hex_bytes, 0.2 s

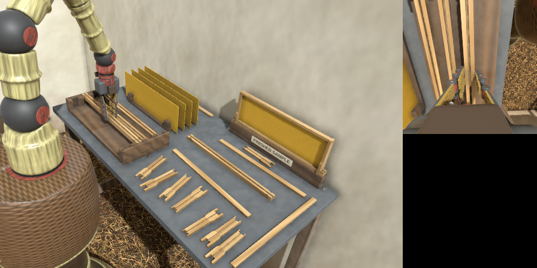R -343 818 1262, -1 100 0, -74 -1 -67, 24. Base. Camera 895, 5 58 82, 100 -8 0

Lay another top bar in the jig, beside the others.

7F97FE8F38137F7808E5F800800800
